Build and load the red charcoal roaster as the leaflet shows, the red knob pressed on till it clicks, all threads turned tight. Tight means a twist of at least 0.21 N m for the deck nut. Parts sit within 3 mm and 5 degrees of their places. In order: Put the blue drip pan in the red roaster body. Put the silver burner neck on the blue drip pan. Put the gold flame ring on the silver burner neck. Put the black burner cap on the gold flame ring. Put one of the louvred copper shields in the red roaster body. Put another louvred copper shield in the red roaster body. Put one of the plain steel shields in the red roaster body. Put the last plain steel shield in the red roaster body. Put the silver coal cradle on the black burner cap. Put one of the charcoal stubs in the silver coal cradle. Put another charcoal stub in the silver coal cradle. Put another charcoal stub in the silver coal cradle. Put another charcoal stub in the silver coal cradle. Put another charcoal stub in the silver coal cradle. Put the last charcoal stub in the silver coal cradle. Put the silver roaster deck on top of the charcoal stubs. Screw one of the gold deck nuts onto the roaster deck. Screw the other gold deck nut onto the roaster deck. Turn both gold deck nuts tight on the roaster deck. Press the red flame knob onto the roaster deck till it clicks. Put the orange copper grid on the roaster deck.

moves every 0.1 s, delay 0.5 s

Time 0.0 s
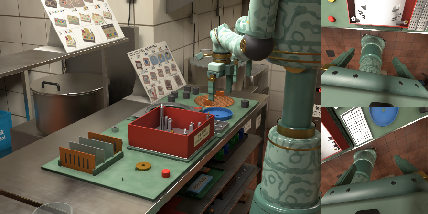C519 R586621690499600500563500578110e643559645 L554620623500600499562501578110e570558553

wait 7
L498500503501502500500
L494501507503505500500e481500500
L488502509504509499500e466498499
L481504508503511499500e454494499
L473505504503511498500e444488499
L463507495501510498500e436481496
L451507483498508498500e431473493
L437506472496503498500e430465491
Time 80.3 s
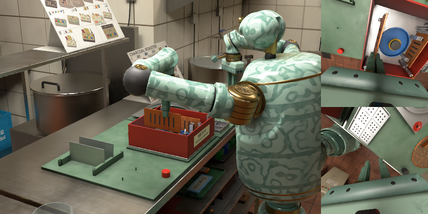C519 R579637708501600500460500592025e647598729 L504641630500600500547500588002e483586561

L500507500
L501507499
L502505498
L503502498
L502501499499500498500
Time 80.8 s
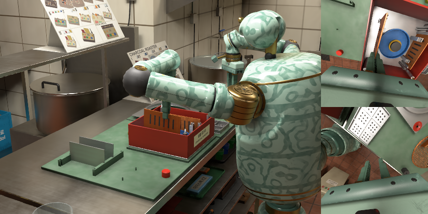C519 R579637708501600500460500592025e647598729 L504643630496600502547500588002e483587561

L500502500498500496500
L499504501498500496500
L499503501499500497500
hold
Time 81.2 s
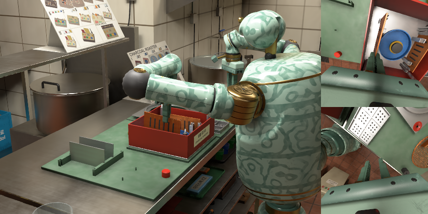C519 R579637708501600500460500592025e647598729 L504646630494600503547500588002e483589561

L500499500
hold
hold
L500505500
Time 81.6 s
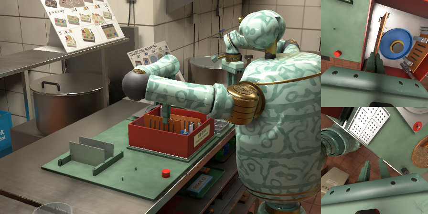C519 R579637708501600500460500592025e647598729 L504647630499600501547500588002e482590561

L500512500
L500516500
L501517500
L501517500
L501515500
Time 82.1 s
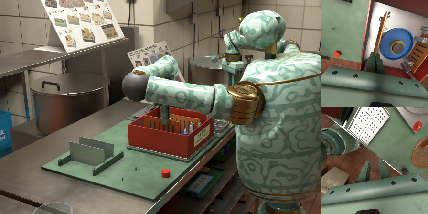C519 R579637708501600500460500592025e647598729 L504648630500600500548500588002e482591561

L501511500
L501508500
L501506500
L501504500
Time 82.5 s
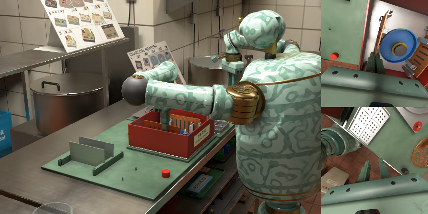C519 R579637708501600500460500592025e647598729 L504654630500600501547500588002e482595561

L501503500
hold
hold
L500499500500500500500
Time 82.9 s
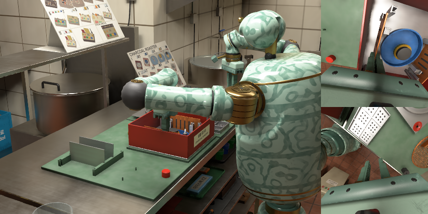C519 R579637708501600500460500592025e647598729 L504660630500600500548500588002e481598562

hold
hold
hold
L501499500500500500522
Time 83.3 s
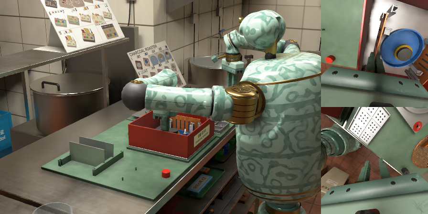C519 R579637708501600500460500592025e647598729 L504661630500600500548500588002e481599562

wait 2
L500500499
L500497499
L500491499
L499479499
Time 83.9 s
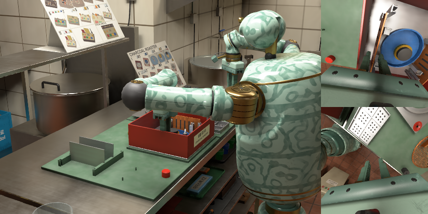C519 R579637708501600500460500592025e647598729 L504661630501600500548500588024e481599562

L494465498500500501500
L485457496
L471459493
L458470490
L449486487
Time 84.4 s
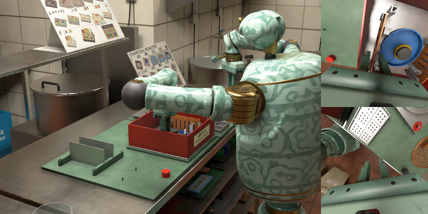C519 R579637708501600500460500592025e647598729 L504659630501600500548500588024e481597562

L445500486500501500500
L444509486
L444513486
L444515486
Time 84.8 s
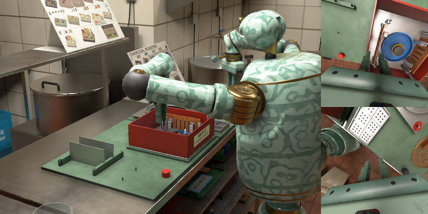C519 R580637708500600500460500592025e647598729 L497644629500600500548500588024e483588558

L446514487
L449513488
L455513489
L464514491
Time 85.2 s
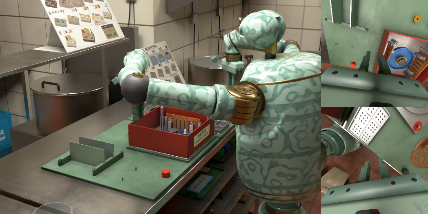C519 R579637708501600500460500592025e647598729 L475641623501600500548499587024e482591552

L475514494500501501500
L487513497
L495511499
hold
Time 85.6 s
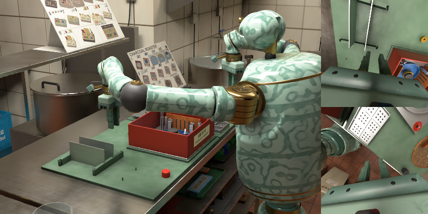C519 R579637708500600500460500592025e647598729 L453647618501600500548499588024e481597552

hold
L501500500
hold
hold
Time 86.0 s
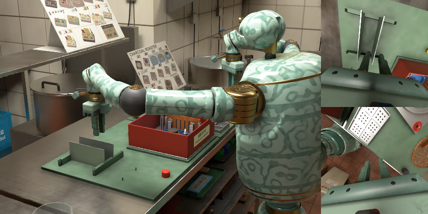C519 R579637708501600500460500592025e647598729 L442653615501600500549500587024e481601555

L501507500500499500495
L501514501500498500500
L501519501
L500519500
L501516500
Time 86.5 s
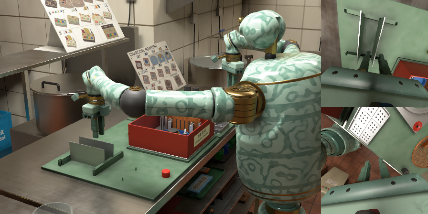C519 R579637708501600500460500592025e647598729 L441654615500600500549500587024e481602555

L500511500
L500506500
hold
hold
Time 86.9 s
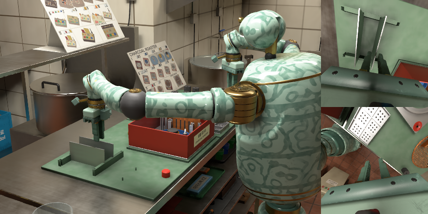C519 R579637708501600500460500592025e647598729 L441659615500600500548500588019e481604555

hold
L501499499500500500481
hold
hold
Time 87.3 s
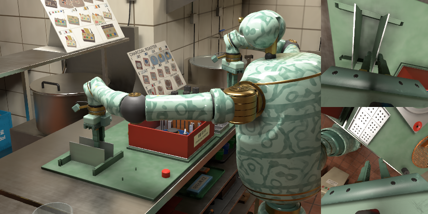C519 R579637708501600500460500592025e647598729 L441664615500600500548500588019e481607555

hold
L501494501
L501484501
L501468502
L503452503501502500500
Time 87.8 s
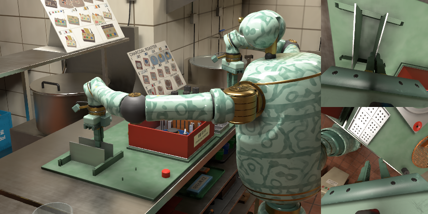C519 R579637708501600500460500592025e647598729 L441664615500600500548500588002e481607555

L509443508501508500500
L517442515500516500500
L526452524500524500500
L532465531500531500500
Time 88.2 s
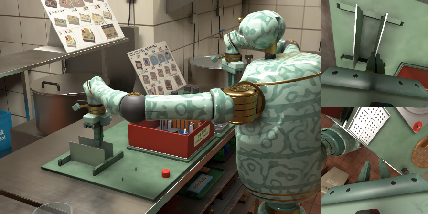C519 R579637708501600500460500592025e647598729 L441662615500600499548501588002e481605555

L536479534500534500500
L537490534500535500500
L537496534500535500500
L537498534500535500500
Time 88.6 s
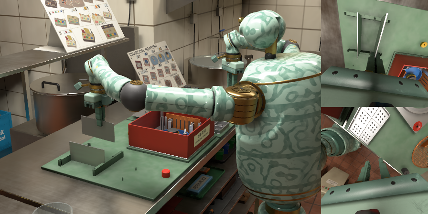C519 R579637708501600500460500592025e647598729 L445642619500600500557500582002e481596557

L538499534500535500500
L538500534501535500500
L536501534501534500500
L534504532500533500500
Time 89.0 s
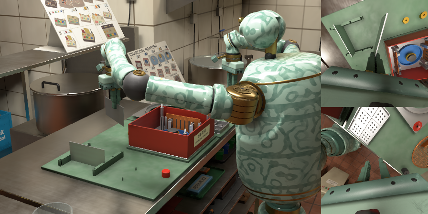C519 R579637708501600500460500592025e647598729 L459632632500600500588500547002e483591565

L530508528500528500500e509516528
L524514521501522500500e506520520
L515516513501514500500
L507514506500507500500
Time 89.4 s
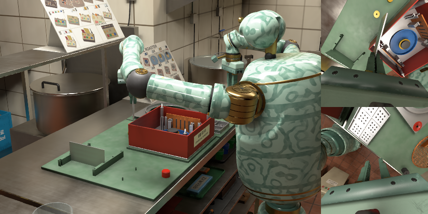C519 R579637708501600500460500592025e647598729 L474632646500600500600500498002e485593577

L503509502
hold
L501500499501500500500
hold
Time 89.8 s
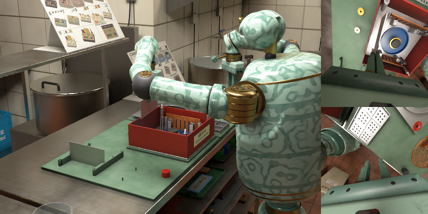C519 R580637708501600500460500592025e647598729 L487636658500600500591500458002e488599588

hold
L500501498502500498500
L500504497504500497500
L500506497504500497500
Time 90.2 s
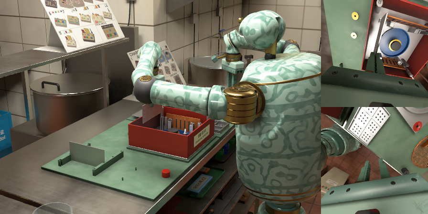C519 R579637708501600500460500592025e647598729 L489640660500600500588500453002e489602590

L500507499503500498500
L501508500
L501508500
L500504498
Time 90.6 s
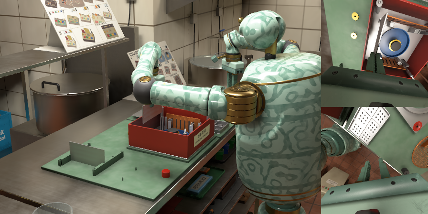C519 R579637708501600500460500592025e647598729 L489641660501600501588500452002e488603589

L499502497
L500501498499500501500
L501502500497500502500
L501503501496500502500
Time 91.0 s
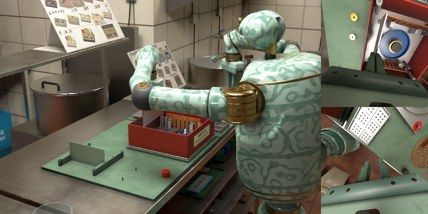C519 R579637708501600500460500592025e647598729 L488644659504600505588499452002e487607586

L502503502496500502500
L501501501
L501499500
hold
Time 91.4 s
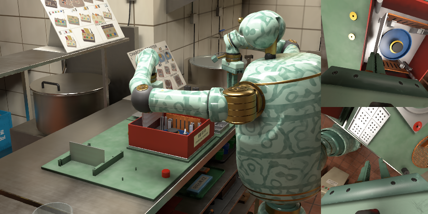C519 R579637708501600500460500592025e647598729 L488646659503600505588500452002e487609586

hold
L501505500
L501512500
L501517500
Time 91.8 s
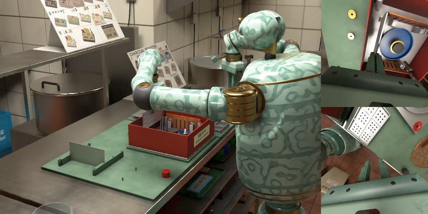C519 R579637708501600500460500592025e647598729 L489648659501600500588499452002e488608589

L500517500
L501516499
L501514499
L501511500
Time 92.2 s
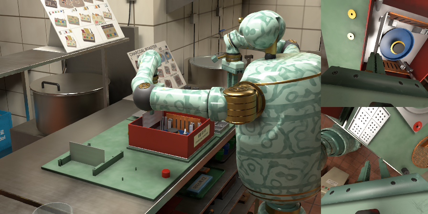C519 R579637708501600500460500592025e647598729 L489649659500600500588500452002e488608589

L500508500
L501506500
L501504499
hold
